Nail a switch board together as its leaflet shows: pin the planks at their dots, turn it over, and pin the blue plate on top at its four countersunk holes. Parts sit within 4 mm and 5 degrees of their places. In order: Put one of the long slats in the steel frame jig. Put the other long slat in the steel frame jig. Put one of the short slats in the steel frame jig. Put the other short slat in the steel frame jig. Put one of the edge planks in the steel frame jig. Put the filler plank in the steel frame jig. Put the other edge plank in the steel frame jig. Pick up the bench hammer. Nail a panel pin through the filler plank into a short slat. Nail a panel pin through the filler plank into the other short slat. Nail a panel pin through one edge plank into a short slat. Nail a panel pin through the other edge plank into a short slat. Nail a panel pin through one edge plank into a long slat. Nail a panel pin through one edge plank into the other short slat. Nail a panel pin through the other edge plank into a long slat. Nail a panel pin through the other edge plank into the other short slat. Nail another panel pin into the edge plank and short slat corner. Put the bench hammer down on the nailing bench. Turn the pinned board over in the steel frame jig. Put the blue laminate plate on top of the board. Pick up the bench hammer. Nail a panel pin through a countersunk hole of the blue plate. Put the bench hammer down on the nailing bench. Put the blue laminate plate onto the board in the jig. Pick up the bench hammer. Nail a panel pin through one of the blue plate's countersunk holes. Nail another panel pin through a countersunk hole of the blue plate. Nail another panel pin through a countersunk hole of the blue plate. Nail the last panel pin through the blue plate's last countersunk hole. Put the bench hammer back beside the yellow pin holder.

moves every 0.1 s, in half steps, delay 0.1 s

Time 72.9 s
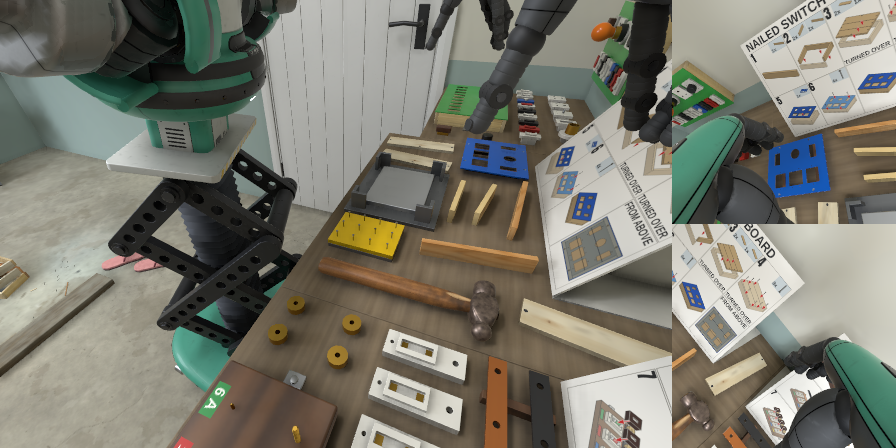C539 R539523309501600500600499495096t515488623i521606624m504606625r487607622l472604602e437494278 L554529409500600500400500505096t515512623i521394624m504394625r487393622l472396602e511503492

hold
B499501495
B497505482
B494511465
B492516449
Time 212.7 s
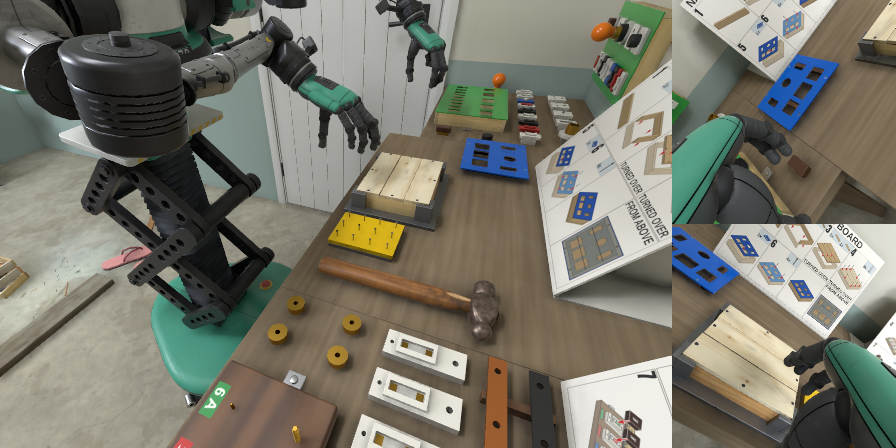C539 R503569402518598495589482459096t515488623i521605624m504605625r487594624l473585609e447526333 L556563484500600500431499573059t515490624i524416626m507417625r490460566l479461559e465512538

Rr500508498
R499500493500496500500t500505501i500495501m500494500r500496499l501490504
R500500480499486502500t500510501i500490501m500488500r500489500l500493504
R501502463499476502500t499514501i500488500m500487500r500488500
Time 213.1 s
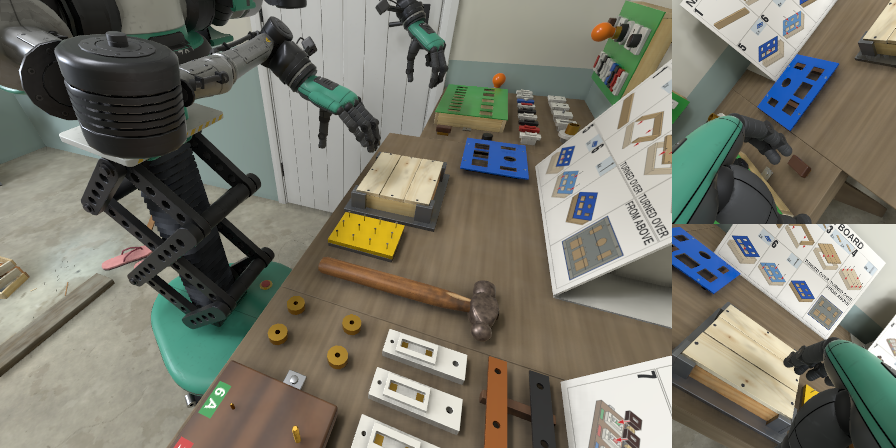C539 R503569401518598495590482461096t516491624i521602625m504602625r488602622l472597606e447526332 L556563484500600500431499573059t515490624i524416626m507417625r490460566l479461559e465512538

R500502450499468502500t499513500i500488500m500487500r500488500l500496502
R500502441499462502500t500512500i500488500m500487500r500488500l501491502
R500502439498460504500t500513500i500487500m500488500r500488500l501490502
R502502440498460504500t500512500i500488500m500489500r500489500l500489501
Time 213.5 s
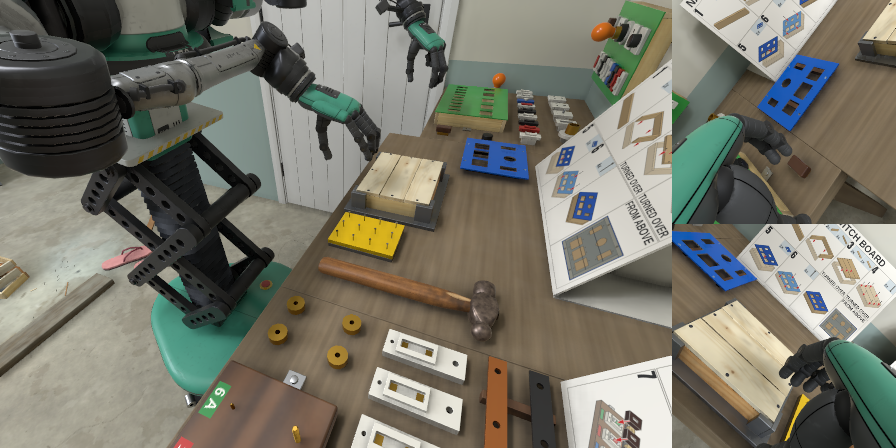C539 R503570391517599498597483483063t515507624i521586625m504585625r488586622l473588609e437524320 L556563484500600500431499573059t515490624i524416626m507417625r490460566l479461559e465512538

R501502442498460504500t500507500i500498500m500499500r500495500l500495500e428478445
R501502442498460504500t500499500i500499500m500499500r500499500l500499500e431476453
R502502440498460504500t500502500i500498500m500498500r500498500l500498500e433476458
R500504439498460504500t501509499i500493500m500496500e440480467
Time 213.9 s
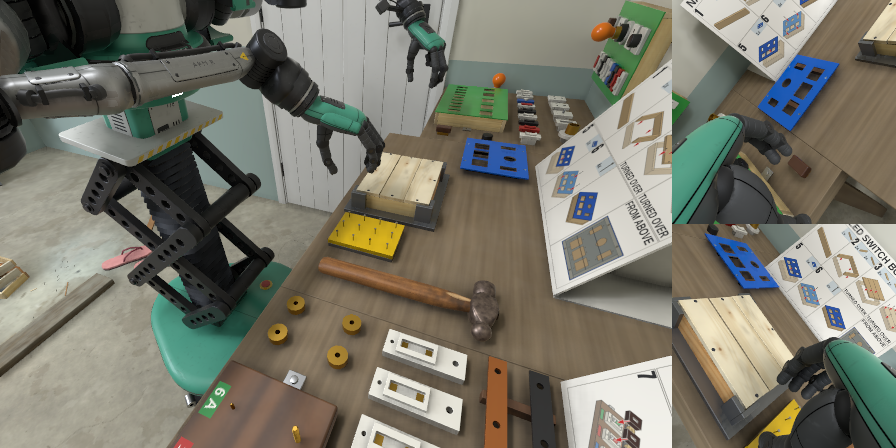C539 R504570379515599501598485511050t515514624i521579625m504580625r488579622l473582609e423520309 L556563484500600500431500573059t515490624i524416626m507417625r490460566l479461559e465512538

R502502440499460502500t500501500i500499500m500499500l500499500
R501502442499460502500t500504500i500497500m500498500l500499500
R502504440498460504500t500497500i500502500m500499500
R502504440498460504500
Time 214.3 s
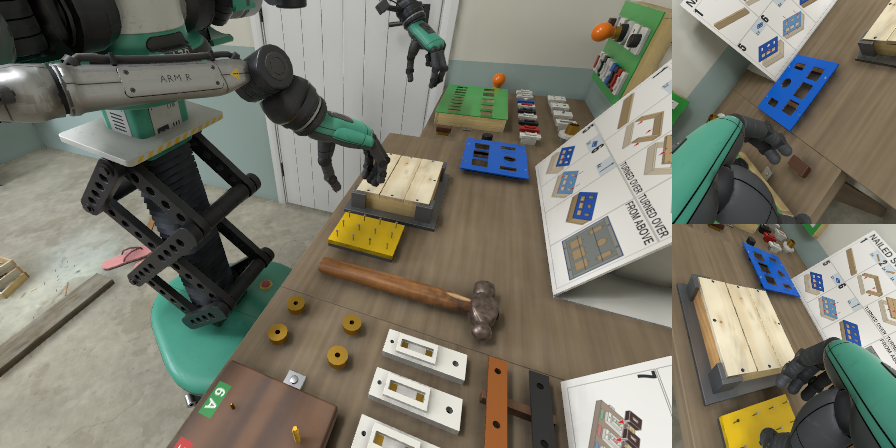C539 R504571367512599503591487539041t515519624i521575625m504576625r488577622l473580609e412516303 L556563484500600500431499573059t515490624i524416626m507417625r490460566l479461559e465512538

R502502440498460504500t500498500
R502502440498460504500
R502502440498460504500
R501502442498458504500
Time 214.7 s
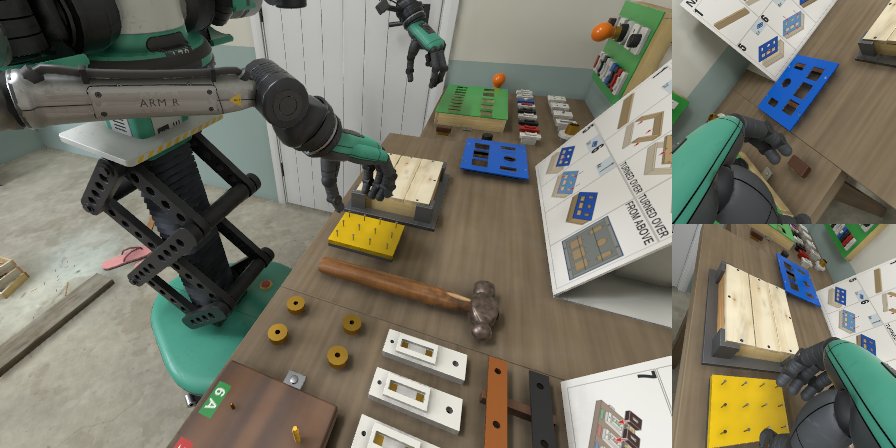C539 R504572355509600505578490562044t515517624i521576625m504576625r488577622l473579609e407515301 L556563484500600500431499573059t515490624i524416626m507417625r490460566l479461559e465512538

R501502442498458504500
R502504444499458502500
R502504444499460502500
R503516449497462503500
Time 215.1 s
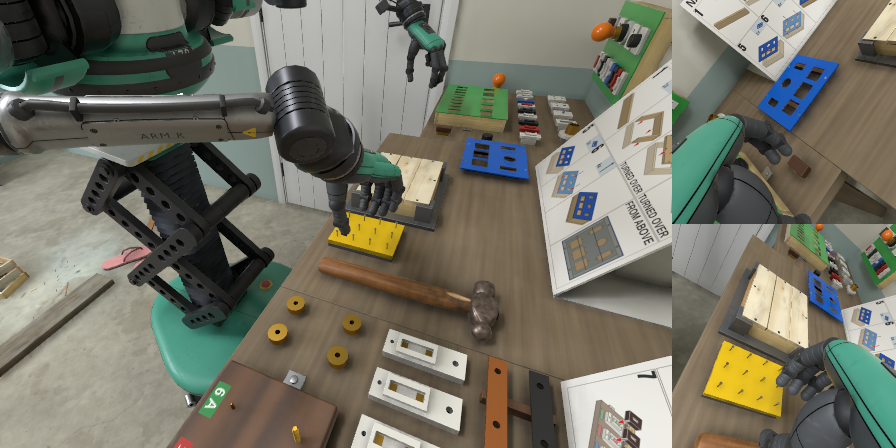C539 R504572343505600506557492582044t515517624i521577625m504576625r488577622l473579609e409518302 L556563484500600500431499573059t515490624i524416626m507417625r490460566l479461559e465512538

R502540460497470503500
R502558475499480502500e525518513
R501558487499490502500
R501540498
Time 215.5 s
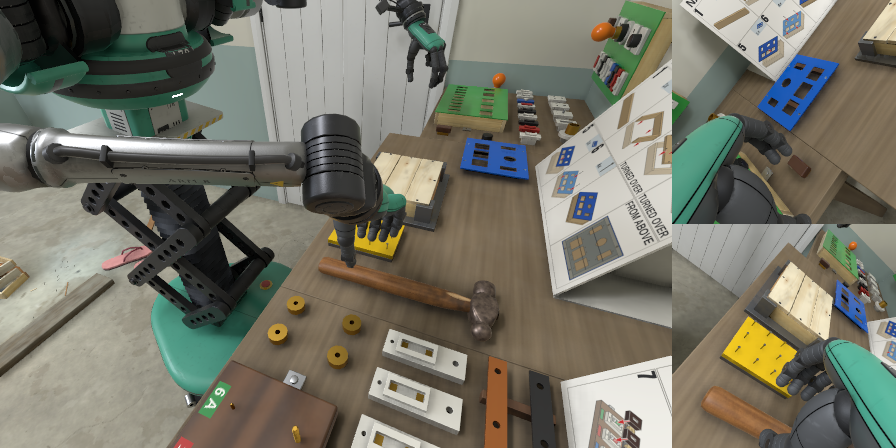C539 R505581336503600506541493591044t515517624i521577625m504576625r488577622l473579609e414522305 L556563484500600500431499573059t515490624i524416626m507417625r490460566l479461559e465512538

R499520502
hold
hold
R500518500
R498536499
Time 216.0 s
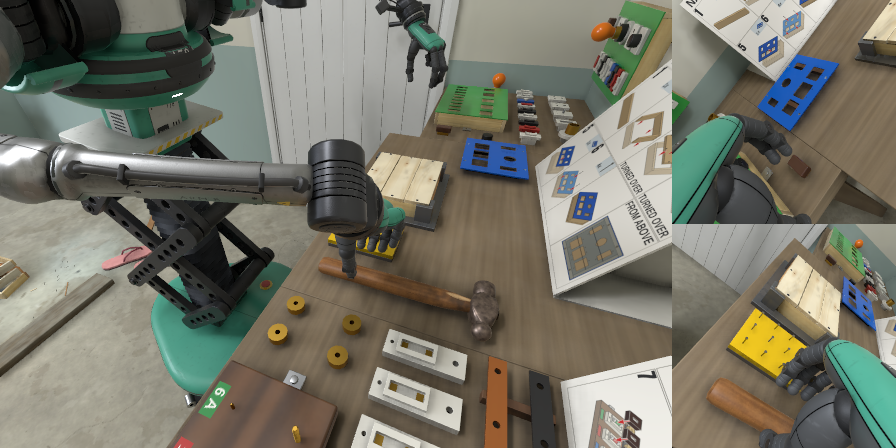C539 R505584336502600505540494591044t515517624i521577625m504576625r488577622l473579609e416523306 L556563484500600500431499573059t515490624i524416626m507417625r490460566l479461559e465512538

R498546499
R501536498
R500522500
hold
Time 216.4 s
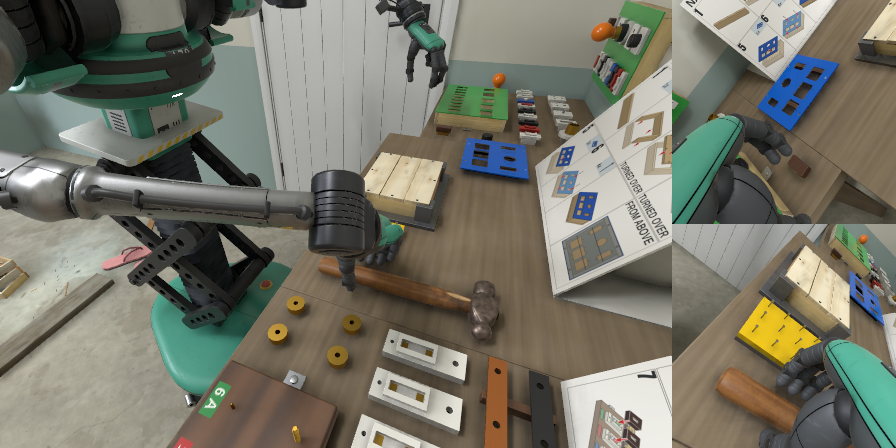C539 R505592336502600505540494591044t515517624i521577625m504576625r488577622l473579609e417527307 L556563484500600500431499573059t515490624i524416626m507417625r490460566l479461559e465512538

hold
hold
Rt500505500i500494500m500495500r500494500l500496500
R500500500t500511500i500489500m500489500r500489500l500490500
Rt500511500i500488500m500489500r500488500l500489500
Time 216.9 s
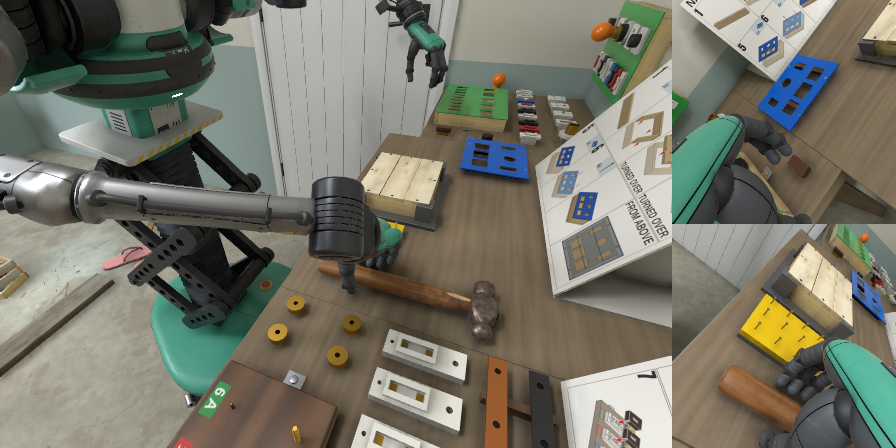C539 R505593336502600505540494591042t515518624i521575625m504575625r488575622l472578609e417527307 L556563484500600500431499573059t515490624i524416626m507417625r490460566l479461559e465512538

Rt500501500i500499500m499500500r500494500l500493500
Rt500504499i500498499m500500499r500496500l500495500
Rt501510497i499496498m500499499r500498499
Rt501514497i499493498m500497499r500497499
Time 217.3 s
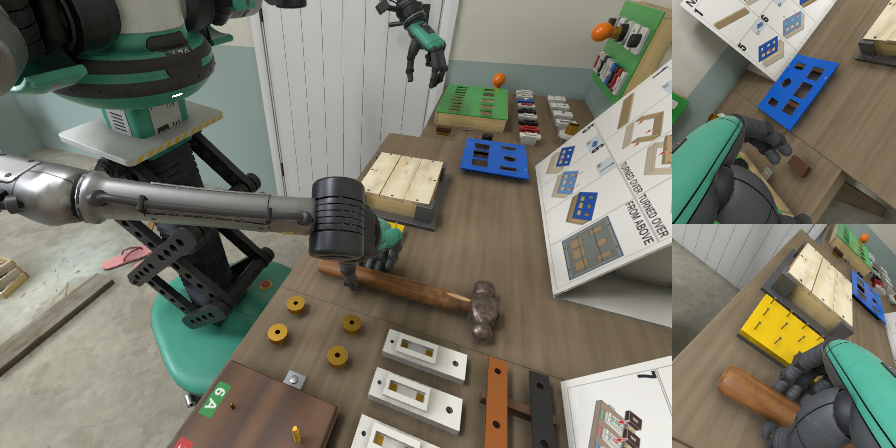C539 R505593336502600505540494591028t515525624i521568625m504569625r487566622l472567610e417527307 L556563484500600500431499573059t515490624i524416626m507417625r490460566l479461559e465512538

Rt501512497
Rt501512497i500493498m500497499l500499500
Rt501512497i500493499
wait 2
R477498507
R456496516
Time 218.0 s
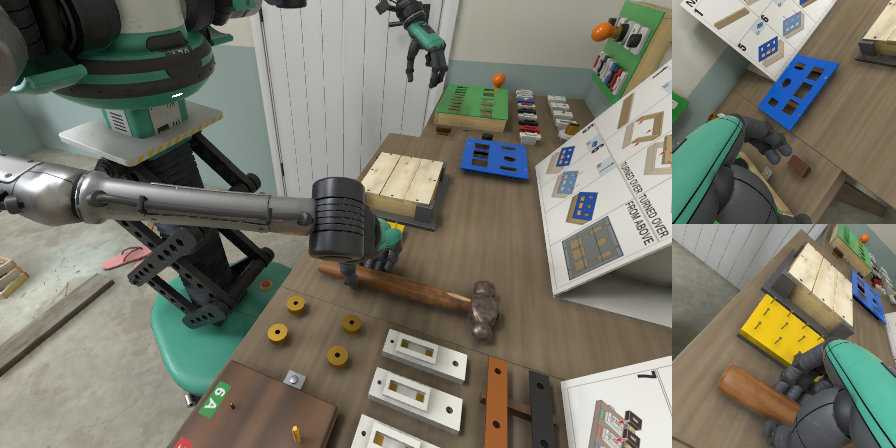C539 R505593336503600505540494591025t515527624i521566625m504567624r487566622l472565610e417527307 L556563484500600500431499573059t515490624i524416626m507417625r490460566l479461559e465512538

R432496525500500500500e440484474
R421496531e433482473
R414498537e427484477
R414498537e429488482
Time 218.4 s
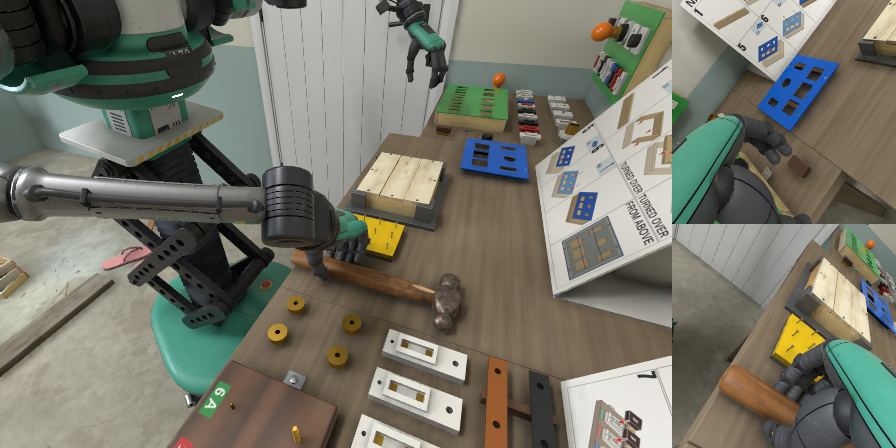C539 R491593341503600505540495591025t515527624i521566625m504567624r487566622l472565610e406525302 L556563484500600500431499573059t515490624i524416626m507417625r490460566l479461559e465512537

R414498537e431486487
R414500537
R419500536
R425502533
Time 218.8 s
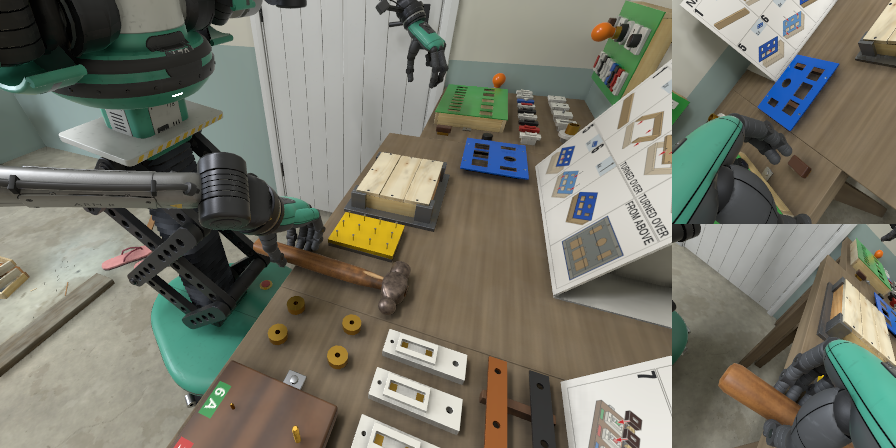C539 R475593349503600505540495591025t515527624i521566625m504567624r487566622l472565610e392522299 L556563484500600500431499573059t515490624i524416626m507417625r490460566l479461559e465512538

R439502526
R454502519
R475502511
hold
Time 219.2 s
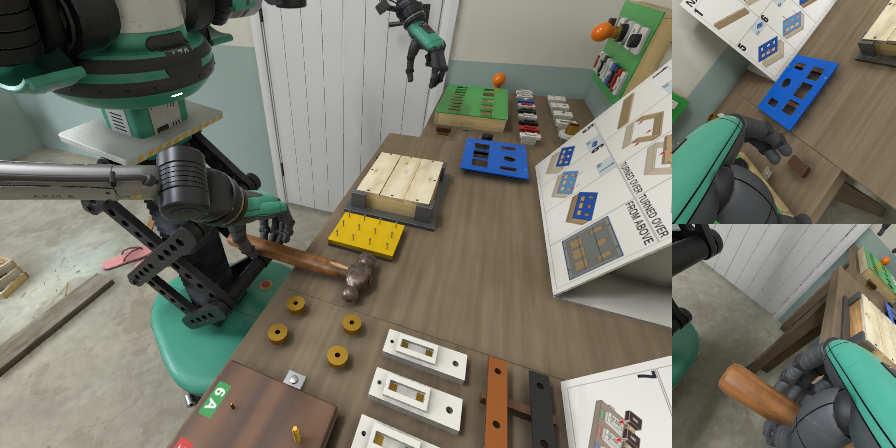C539 R463594353503600505540495591025t515527624i521566625m504567624r487565622l472565610e382521299 L556563484500600500431499573059t515490624i524416626m507417625r490460566l479461559e465512537

hold
hold
Rt500506499i500496499m500499500r500499500
Rt499500500i500499500m500500501r500500501
Rt500499500i500501500m500501500r500501500l500501500
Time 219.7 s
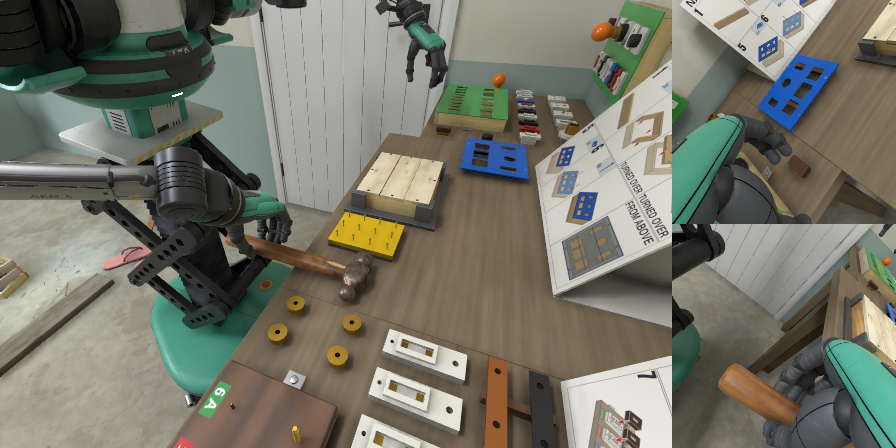C539 R463594354503600505540494591025t515526624i521566625m504567625r487566622l472565610e381521299 L556563484500600500431499573059t515490624i524416626m507417625r490460566l479461559e465512538

Rt500499500i500502500m500502500r500502500l500502500
Rt500498500i500503500m500503500r500503499l500503500
Rt500498500i500503500m500503500r500503500l500504500
Rt500492500i500509500m500509500r500511500l500512500
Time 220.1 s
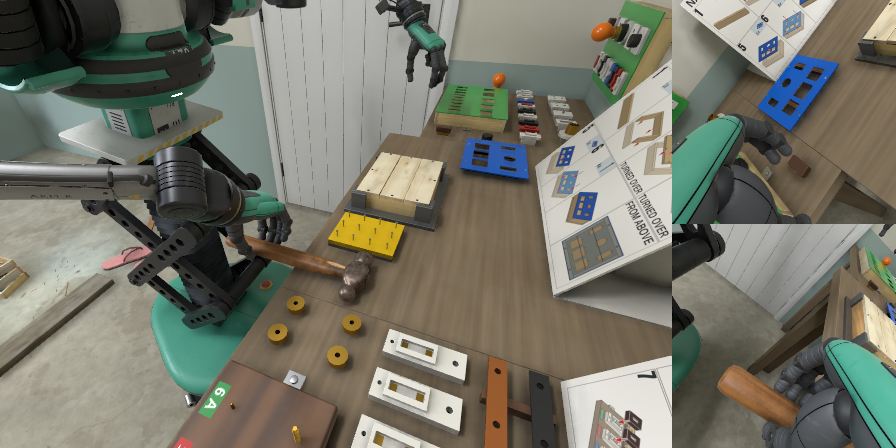C539 R463594354503600505540495591030t515524624i521569626m504569625r487568622l472567610e381521299 L556563484500600500431499573059t515490624i524416626m507417625r490460566l479461559e465512537

Rt500490500i500511500m500510500r500512500l500515500
hold
hold
hold
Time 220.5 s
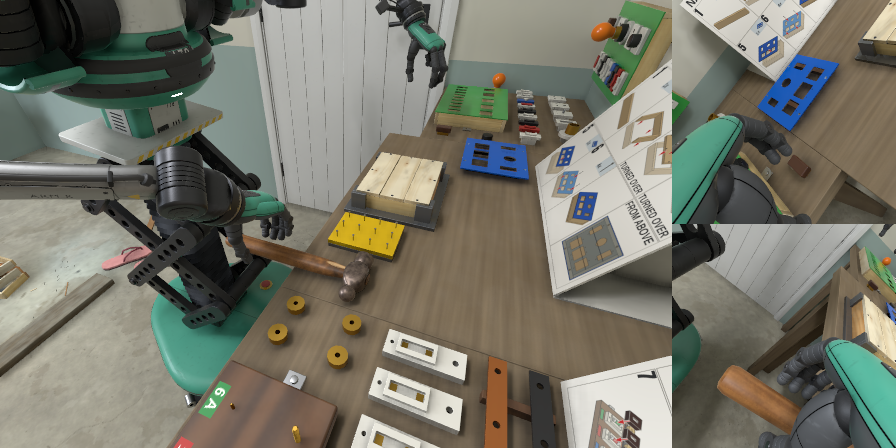C539 R463594354503600505540495591050t515514624i521580626m504579625r487580622l472582610e381521299 L556563484500600500431499573059t515490624i524416626m507417625r490460566l479461559e465512538

Rm500501500
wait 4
R500508500506500496500
R500522500516502494500
R502536501526502490500
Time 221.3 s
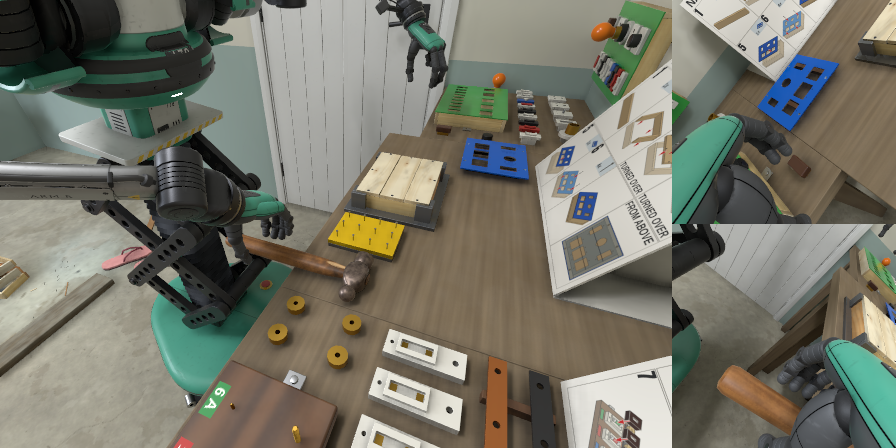C539 R463594354503600506540493591052t515513624i521580626m504580625r487580622l472582610e381521299 L556563484500600500431499573059t515490624i524416626m507417625r490460566l479461559e465512537

R504542506530502487500
R508544512532502486500
R509542519532500486500
R509538519528500486500
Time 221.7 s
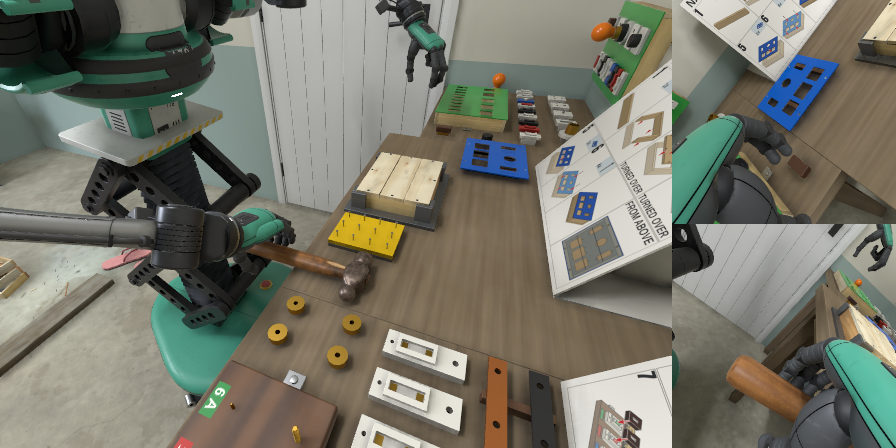C539 R464602356511596525540472587052t515513624i521580626m504580625r487581622l472582610e381525300 L556563484500600500431499573059t515490624i524416626m507417625r490460566l479461559e465512537

R507530518523500488500
R505518513515502491500e512518503
Re508506501
R502502501503500499500
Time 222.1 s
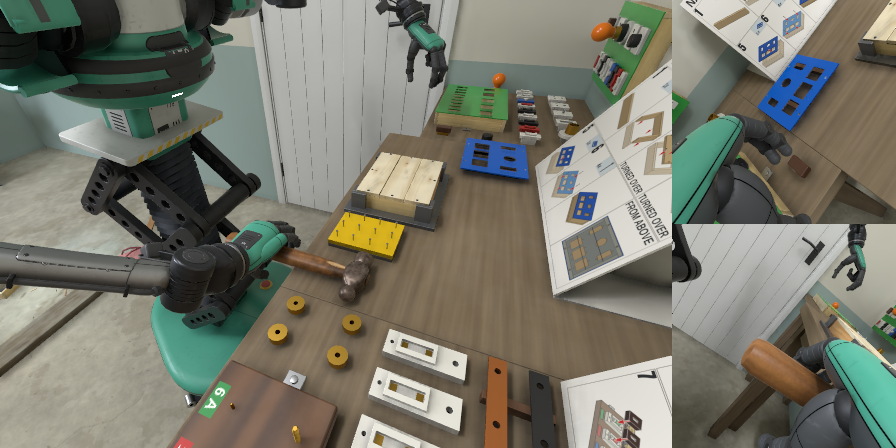C539 R466608360519589541537455581052t515513624i521580626m504580625r487581622l472582610e383532301 L556563484500600500431499573059t515490624i524416626m507417625r490460566l479461559e465512538

hold
hold
Rt500491500i500493500m500492500r500493500l500494500
Rt501485501i501493501m499493502r499492502l499486501
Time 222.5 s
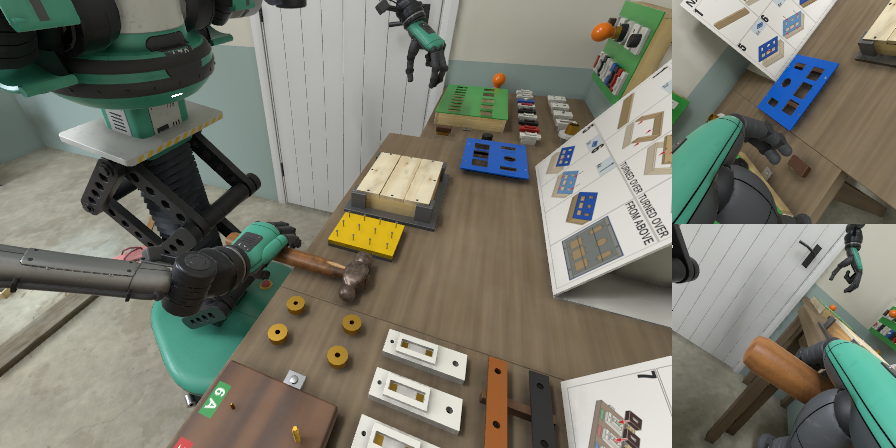C539 R466608360519589542537454581052t515513624i521580626m504580625r487581622l472582610e384532301 L556563484500600500431499573059t515490624i524416626m507417625r490460566l479461559e465512538

Rt501485501i502485498m500485496r499485497l499486500
Rt501486500i501485497m501485495r500485496l500486499
Rt500488498i500485496m501486494r501485496l502487498
Ri499486495m501487493r502486494l504488497
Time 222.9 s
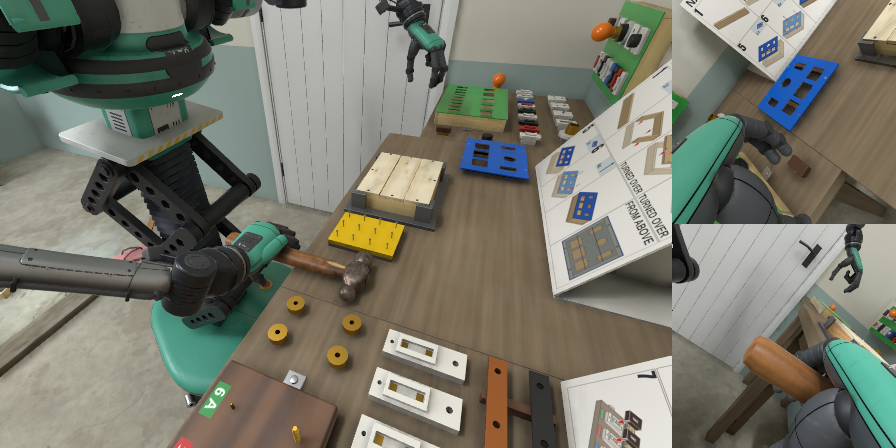C539 R466608360519589542537454581054t516496625i522565624m504565622r486565620l471567610e384532301 L556563484500600500431499573059t515490624i524416626m507417625r490460566l479461559e465512538

Ri499486494m501487493r502487493l504488496
Ri499486493m501488492r502487493l504489495
Ri498487492m500489491r501488492l504489495
Ri498488492m500489491r501489491l504490494
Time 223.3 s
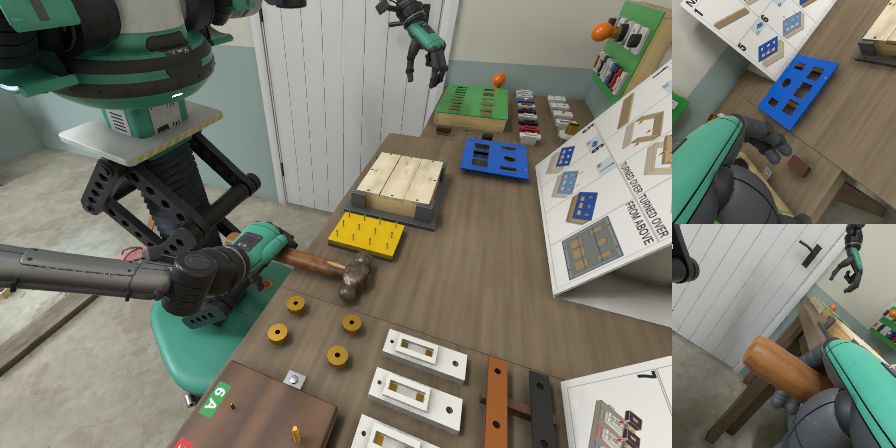C539 R466608360519589542537454581045t515488623i521547617m505549614r489548612l476551605e384532301 L556563484500600500431499573059t515490624i524416626m507417625r490460566l479461559e465512538

Ri498490491m500490490r501490491l504490493
Ri498493493m500491490r500490490l504491493
Ri500496494m500492489r502491490l504491492
Ri500499496m500495491r501494491l503496495
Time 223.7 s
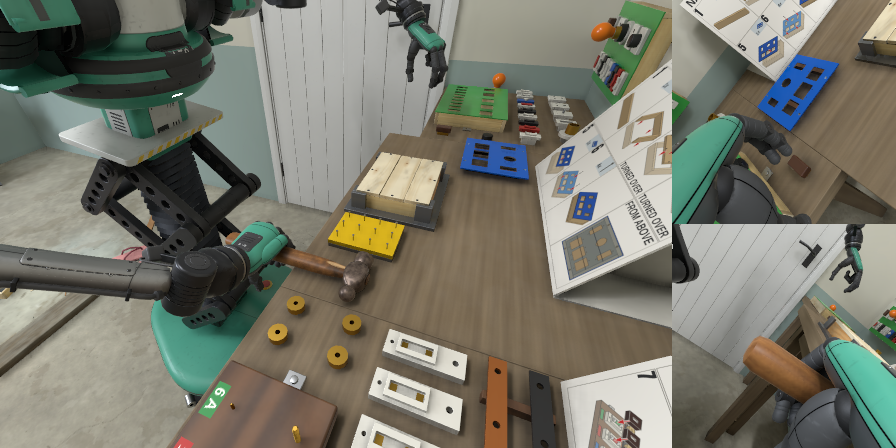C539 R466608360519589542537454581031t516488623i519533606m505535601r490534601l480538597e384532301 L556563484500600500431499573059t515490624i524416626m507417625r490460566l479461559e465512538

Ri500498496m500494489r502493489l505493491
Ri500498495m500496490r501494489l505493491
Ri500498495m500498492r501496490l505494490
Ri500499495m500500494r500499493l505495490
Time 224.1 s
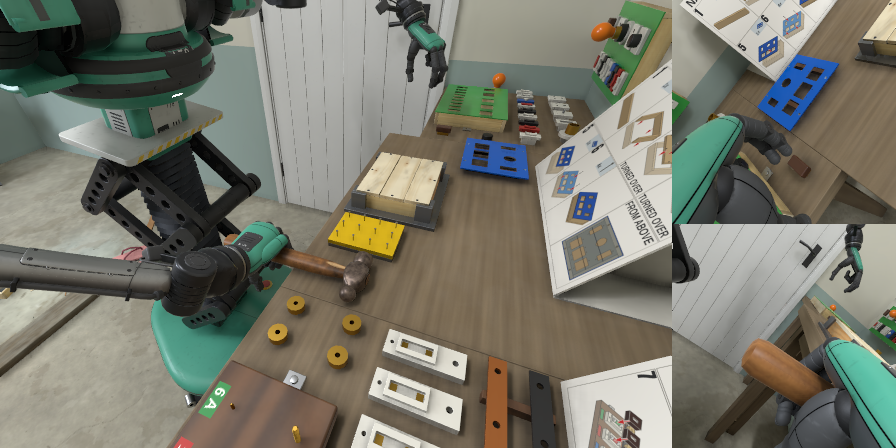C539 R466608360519589542537454581026t516488623i519531601m505528587r492525587l482528587e384532301 L556563484500600500431499573059t515490624i524416626m507417625r490460566l479461559e465512538

Rt499500500i500499496m500501495r500500495l504496491
Ri500499495m500501495r499501495l504498493
Rt499501500i500500496m500502496r499501496l503500495
Ri500500496m500502496r499502496
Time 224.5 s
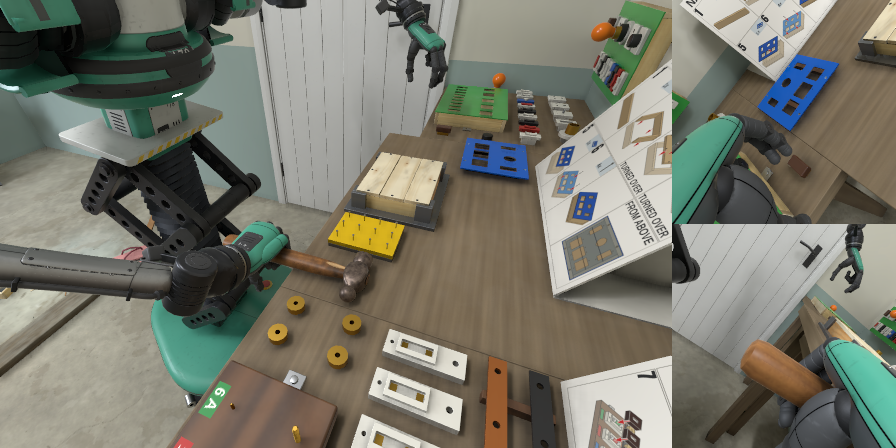C539 R466608360519589542536454581027t515487623i519529594m505528580r493524578l483524579e384532301 L556563484500600500431499573059t515490624i524416626m507417625r490460566l479461559e465512538

Ri500500496m500502496r499502496
Rt500501500i500500496m500502496
hold
hold
Rt511491497i500501496m500502496r499502496l501504499
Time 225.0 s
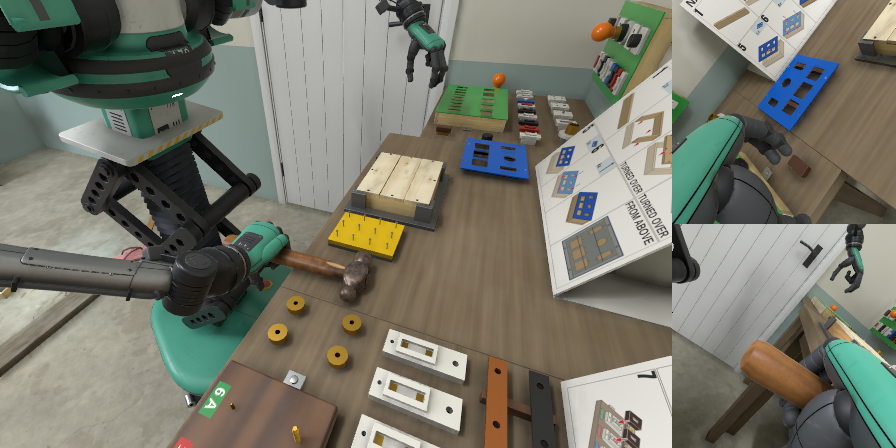C539 R466608360519589542536454581027t515489623i519529588m505532574r492526573l483524576e384532301 L556563484500600500431499573059t515490624i524416626m507417625r490460566l479461559e465512538

Rt513487495l501504500
Rt512486494i500501496m500503496r499502496
Rt505494497i500501496m501503497r500502496l502502501
R499498502t496503502i500501496m501503497r500502496l502502500
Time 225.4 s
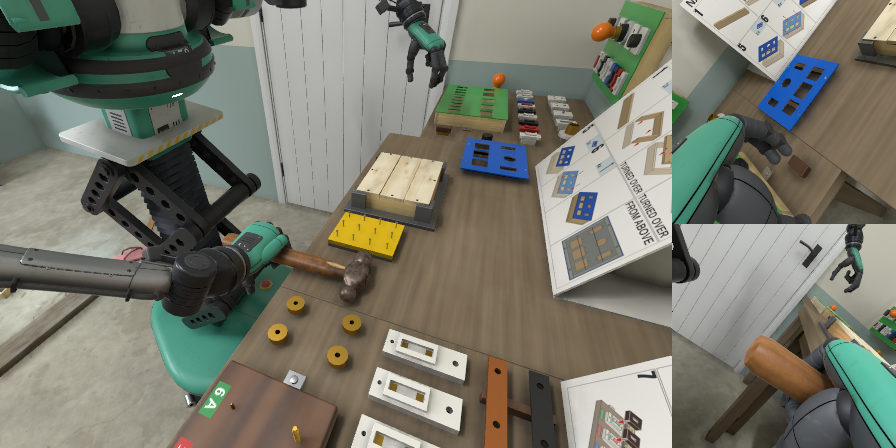C539 R466608360519589542537454581042t528475618i519530583m505534570r491529569l482527575e384532301 L556563484500600500431499573059t515490624i524416626m507417625r490460566l479461559e465512537

Rt493507504i500501496m501503497r500502496
Rt493507503i500501496m500503497r499502496l501502500
Ri500501496m499503497r499503496l501502500
Ri501502496m499503496l501502500
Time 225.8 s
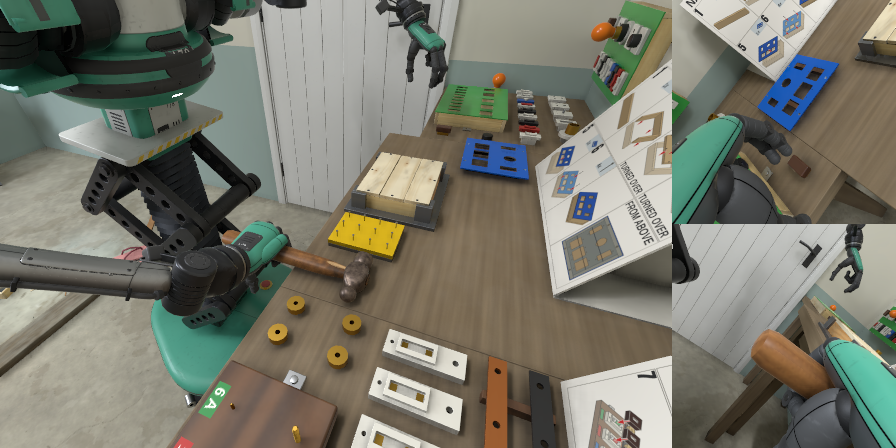C539 R466608360519589542537454581037t521482621i519532577m506538566r491532564l482529575e384532301 L556563484500600500431499573059t515490624i524416626m507417625r490460566l479461559e465512538

Ri501502496m499503496r500503497l501502500
Ri501502496m499503496r500503496l501502500
Ri500502496l501502500
Ri500502496m500503496r499502496l501502500
Rt494522504i500503497r499502495l502498492
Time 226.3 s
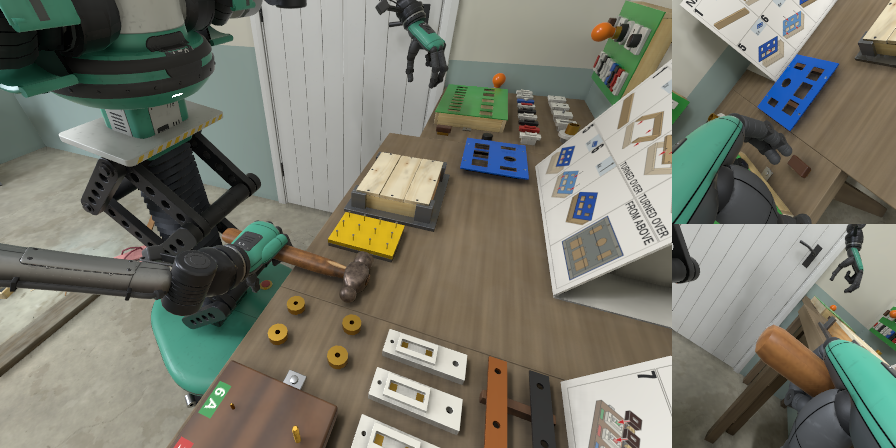C539 R466608360519589542537454581039t521483621i520535571m505540564r491535562l481531574e384532301 L556563484500600500431499573059t515490624i524416626m507417625r490460566l479461559e465512538

Rt493532505i500503497m501503497l503498491
Rt493534504i500503497r499502495
Rt498533501i500503497m501502498
Rt504535495i501503497
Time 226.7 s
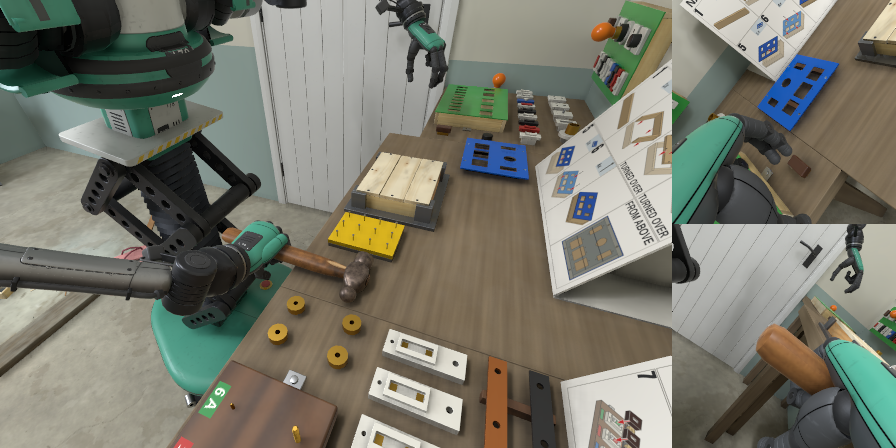C539 R466608360519589542536454581009t513515626i520539567m506541564r490535561l482529567e384532301 L556563484500600500431499573059t515490624i524416626m507417625r490460566l479461559e465512538

Rt507537489
Rt507536486m500501499r499503496
Rt507533481i500502499m500500499
Rt506529477i500502498m499499499r499503497
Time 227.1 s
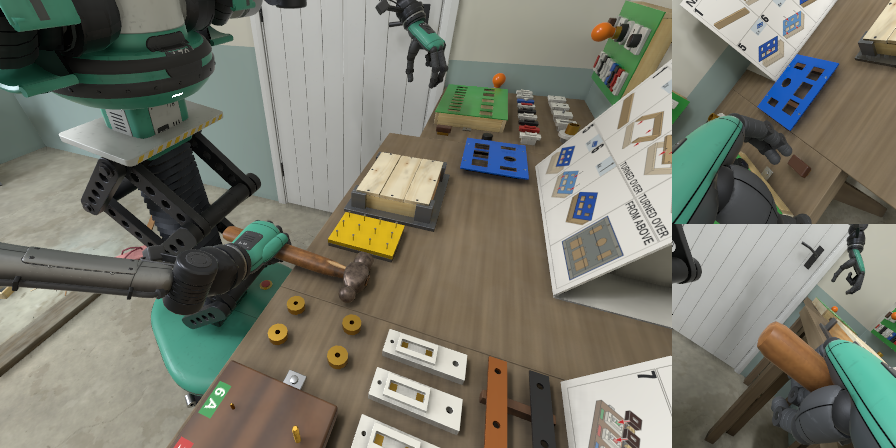C539 R466608360519589542535454582000t518552618i521541564m506541564r490535561l482530567e384532301 L556563484500600500431499573059t515490624i524416626m507417625r490460566l479461559e465512538

Rt504526474i500502497
Rt504523474m498499499
hold
Rt501519481i500498500m501500500
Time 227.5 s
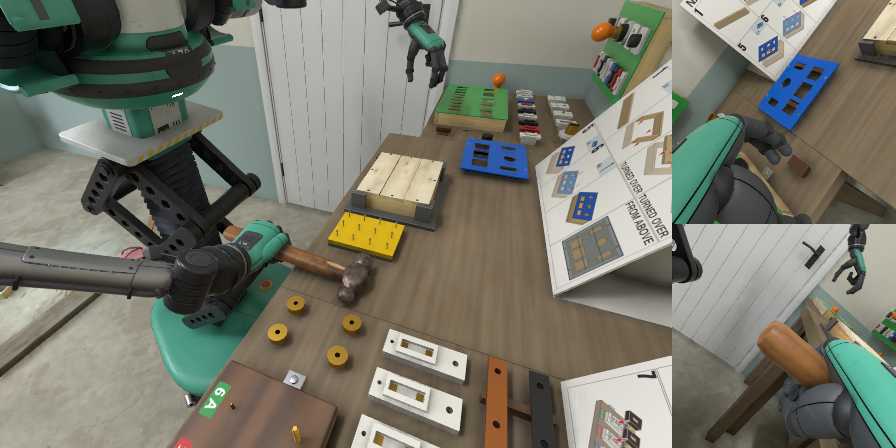C539 R466608360519589541535455582000t520566603i521544563m504540564r490536561l482530567e384532301 L556563484500600500431499573059t515490624i524416626m507417625r490460566l479461559e465512538

R499496497t499518483i499496500m502501500
R498472499i499495499m503502500r500502495
R499442502i498495498
R500410504t503519482i498495498m502502499
R503388503498500495500t503519482i498495498m500502498r498501493l501500498
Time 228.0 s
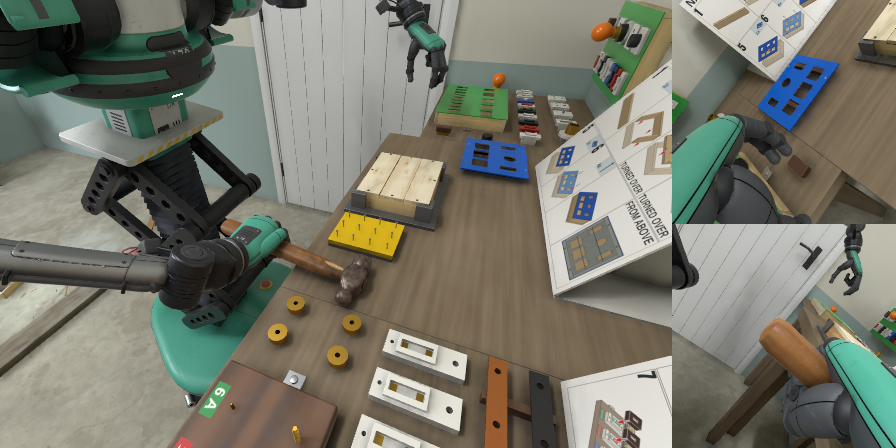C539 R466603360518589542537454581000t517565603i521542563m507540564r491535563l482529566e382530301 L557563484500600500431499573059t515490624i524416626m507417625r490460566l479461559e465512537

R513386501489492491500
R523402501481484488500i500500501m498500499r499503496
R535436500474478484500i500499500m497500499r499503497l501500498
R540466498470476483500m497500499r498503497l502500496e545490496
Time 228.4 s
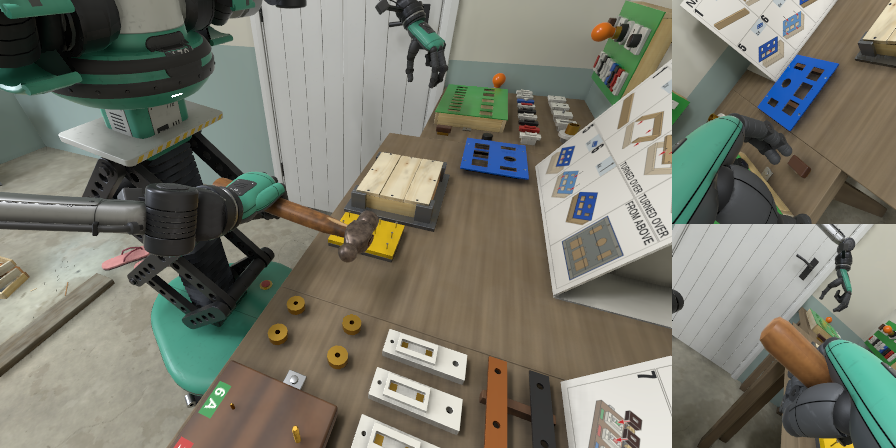C539 R468583361519590539532457585000t516565603i521542563m506540564r491534562l482529565e379523300 L556563484500600500431499573059t515490624i524416626m507417625r490460566l479461559e465512537

R541484496470476483500i499497498m497501498r498502495
R541488496469476482500i499496498m498501497r497501493
R538488497467474481500i498496498m500502496r497500492l502500499
R538486497468474479500i497495498m503502495
